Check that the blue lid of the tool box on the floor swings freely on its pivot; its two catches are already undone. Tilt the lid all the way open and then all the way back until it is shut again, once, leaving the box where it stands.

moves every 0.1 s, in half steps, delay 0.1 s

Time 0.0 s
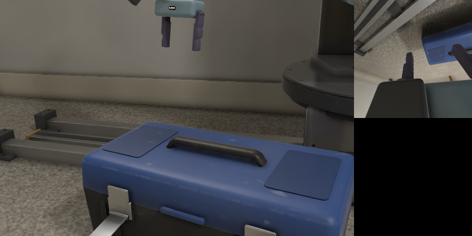C519 R491527449488599492577504437072e516398444

hold
B500505500
B500516500
B500531500
B500544500
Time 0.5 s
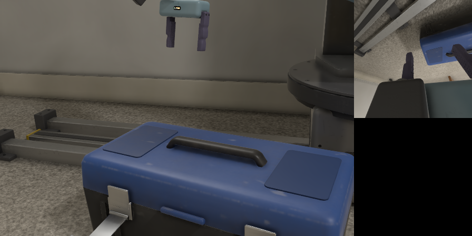C519 R496528447488599492577504437072e519398443

B500551500
B500554499
B500550499
B500541500
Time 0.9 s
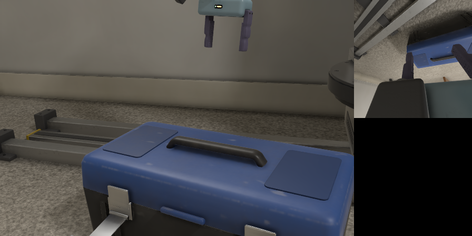C519 R517527440488599492577504437072e539398436

B500530500
B500514500
hold
hold
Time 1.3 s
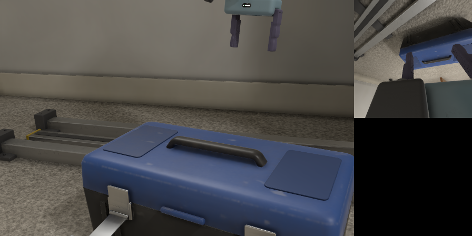C519 R527527436488599492577504437072e552398432

hold
hold
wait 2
R499502498500498500500
R499504494502494499500
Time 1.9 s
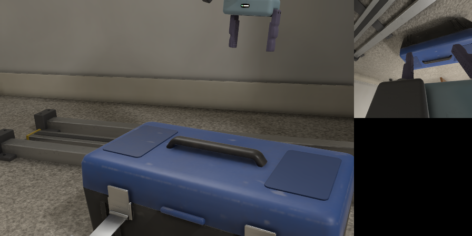C519 R527528436488599492577504437072e551398432

R497508490504490498500
R494510485505486497500
R494514480508482498500
R493518474510476497500e485516463
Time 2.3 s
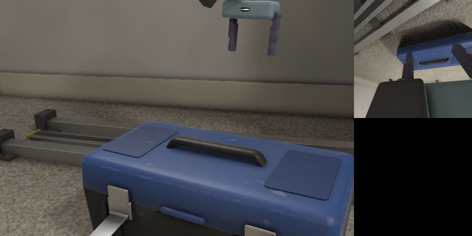C519 R526529434490599495583505444072e549400427

R491520471512472496500e483518455
R489520467514468497500e482520441
R488522465516464496500e482524432
R486524460516462496500
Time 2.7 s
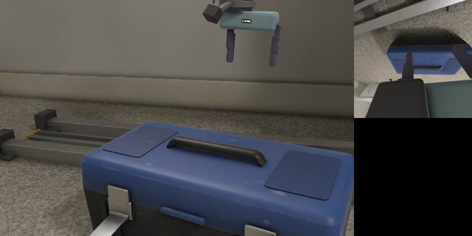C519 R524534427493600502593507465072e546404417

R483524455515458499500
R482524453516456500500
R480522450518454500500
R480522445518454500500
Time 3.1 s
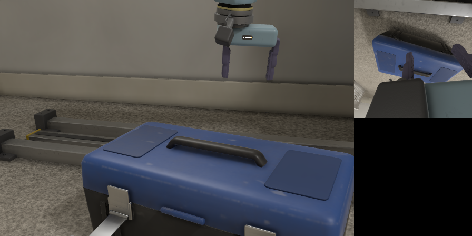C519 R520539417492599512600509498072e543410401

R478520442517452502500
R477520440517452502500
R478518437515452503500
R480518433515454503500e518532415
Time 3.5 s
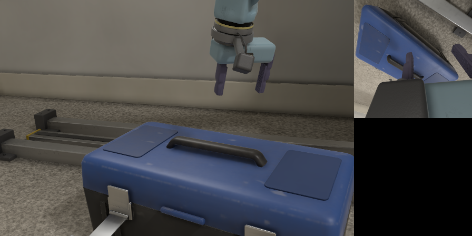C519 R515544404484596521593507535072e544416381

R483516434514456504500e525528414
R487514434511456503500e527528422
R487514434511456503500e528526429
R490514435510462502500e529524435
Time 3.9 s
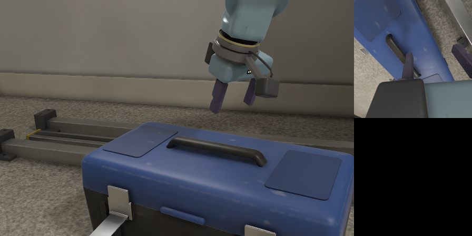C519 R512547389474594523576505565072e549423364

R493510445508468502500e527522445
R497508452506472503500
R497506461505476502500
R499506469504482500500
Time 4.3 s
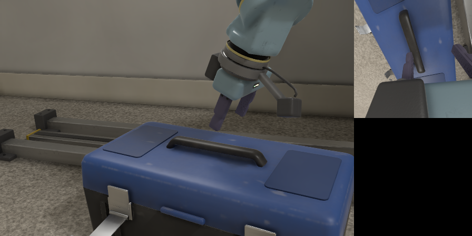C519 R511549378467592522558502581072e555427351

R499504478503488501500
R500502487501492502500
hold
hold
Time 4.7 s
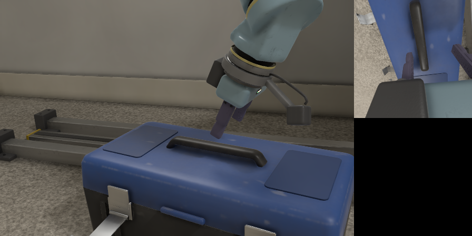C519 R511550373465591520551500586072e557429347

hold
hold
R496516505502500499473
R493532508
R492536511
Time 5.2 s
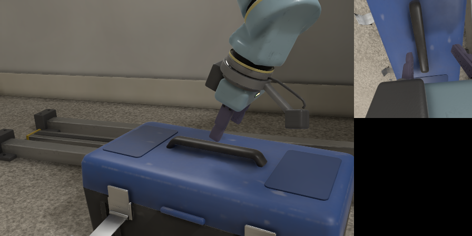C519 R510553374465591521551499586068e557430347

R490532512
R494524510
R498516510
R498508505
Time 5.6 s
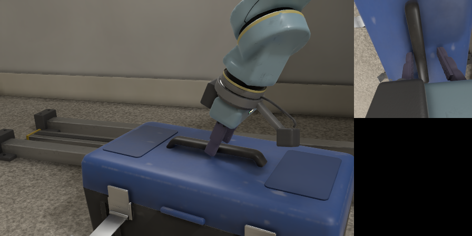C519 R509559376465591521551500586045e555437349

hold
R500500500
hold
R500500500500500500470
hold
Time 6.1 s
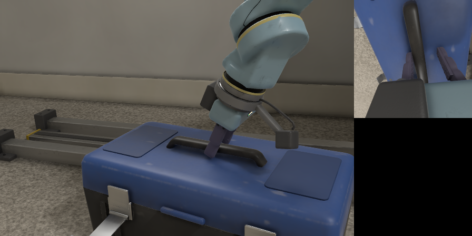C519 R508559377465591521551500586045e554438350

hold
hold
hold
hold
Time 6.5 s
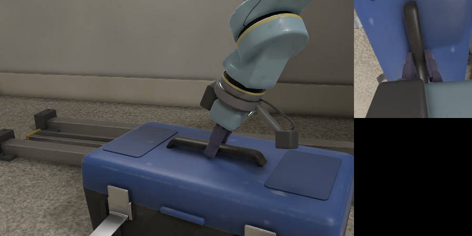C519 R508559377465591521551500586022e554438350

R500498500
R502492504493500504490
R505484509486500508500e484474529
R510474515477502512500
R513468520472502515500
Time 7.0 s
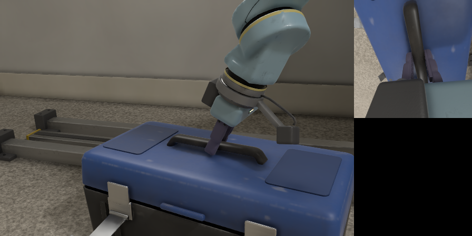C519 R509558378462591516551506586022e552436353

R515468524470502516500
R517468527469502519500
R519468531469502519500
R520470533468502517500
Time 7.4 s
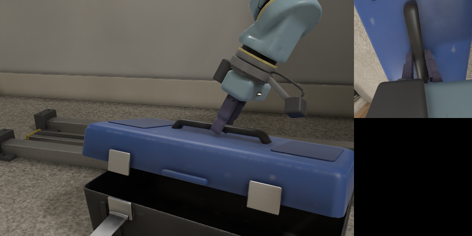C519 R512551382450586495548532582022e545427370

R520474533468500517500
R521478534466500518500e479510609
R522482536466500518500
R522484536466500518500
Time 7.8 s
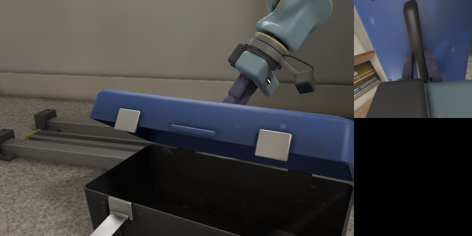C519 R516545389438574475541558570022e539427394

R522486538466502518500
R522490538466502518500
R522494538466500518500
R522496538466500518500
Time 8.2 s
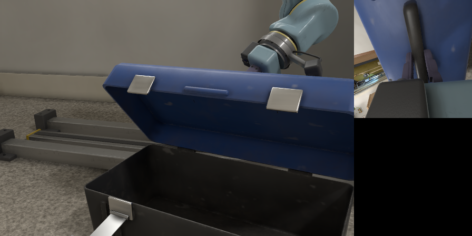C519 R521542397428555458531580552022e538435421

R523500540466502518500e525560598
R523504540466502518500e532566590
R522508538468500517500e539564590
R522512538468500517500e544568583
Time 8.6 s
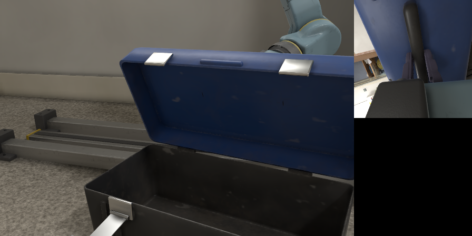C519 R526542406421531447517594530022e544448444

R522514538466500518500e549572574
R522518536466500518500
R518520534468502517500
R516522530470502516500
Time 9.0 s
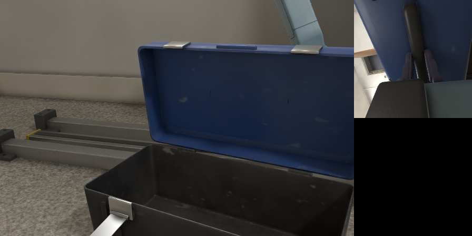C519 R531545414419505442503600505022e555465461

R514524526474500514500
R512522523475500513500
R509520518481500510500
R505514509488500507500
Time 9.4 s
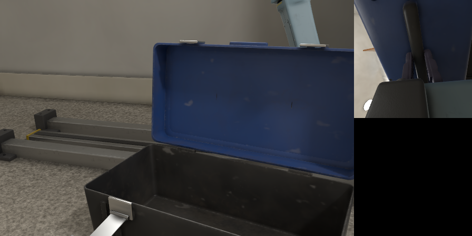C519 R534549420419482444490598483022e567480471

R502508504
hold
hold
R494496492508500494500
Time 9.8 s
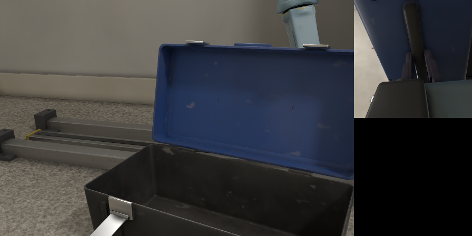C519 R535551422420475445486596477022e571485472

R490488485515500490500
R485482476522498486500
R482480471526498481500e436428461
R480478467530498480500
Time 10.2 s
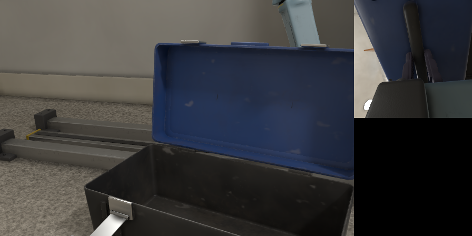C519 R534548420419486443492599487022e565477470

R478480464532498479500
R476482463532500479500
R475486461530500480500
R475488461530500480500
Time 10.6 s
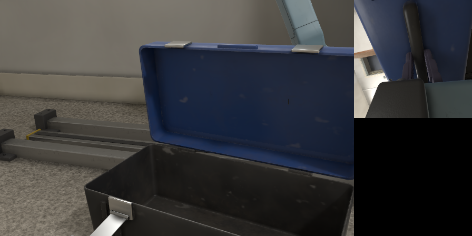C519 R530544413419513443507599512022e552460458

R474492460532500479500e454432409
R474496460533500480500
R477498460533500480500
R476502463531500481500
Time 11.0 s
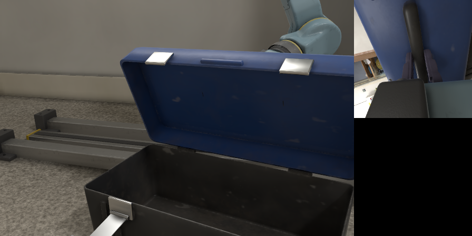C519 R525542404423539449521591536022e542444439

R476506463531500481500
R476510463531502481500e488452384
R477512465531502481500e497462379
R478516467533500480500
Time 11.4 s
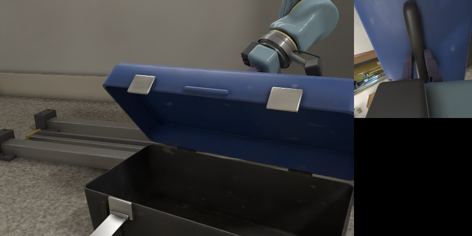C519 R520543395431561462534574558022e538432414

R478520467533500480500
R480522470531502481500
R480524472531502481500
R481526474531502481500
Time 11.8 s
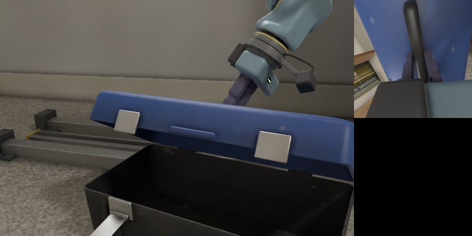C519 R515546387442579480544551574022e540425388

R482528475532500483500
R483530477532500483500
R484530479530500484500
R486530482526500486500
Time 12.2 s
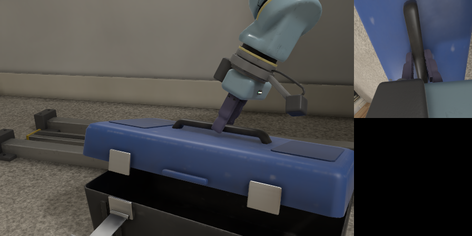C519 R511553381455589502549524584022e547428366

R490526485523500488500
R492520489518500491500
R494514492511500494500
R496506497506500499500
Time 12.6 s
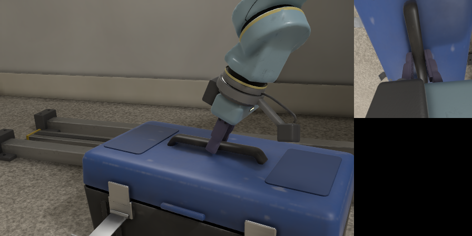C519 R509559377465592519551502586022e553436352

R498504496
hold
hold
R497502495498500501540
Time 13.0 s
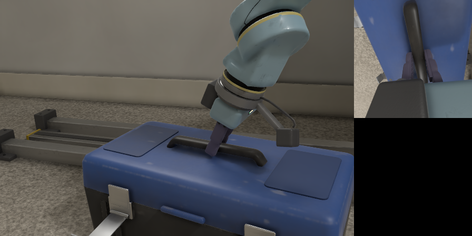C519 R509559377466591522551499586022e554438350

R497502495498500501540
R499498494500500500540
R502488492500500500537
R510468488
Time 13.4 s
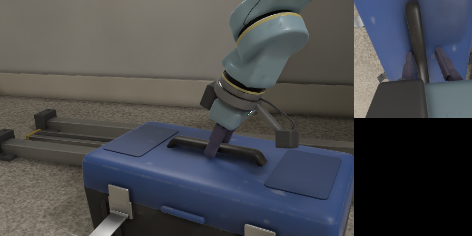C519 R508559376465591521551499586049e554438349

R517448484
R525428480
R532414476
R532414479
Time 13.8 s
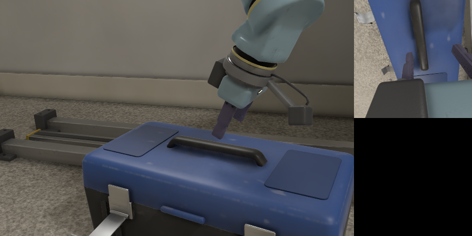C519 R512548373465591521551500586072e558427346

R529424482
R517456489
R505486497
hold
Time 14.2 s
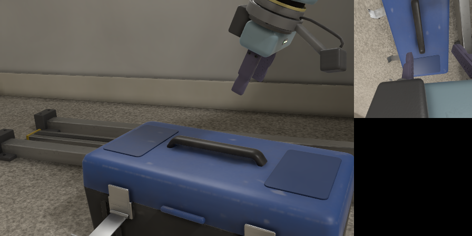C519 R518532369465591521551500586072e566412344

hold
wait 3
R498502501
hold
hold
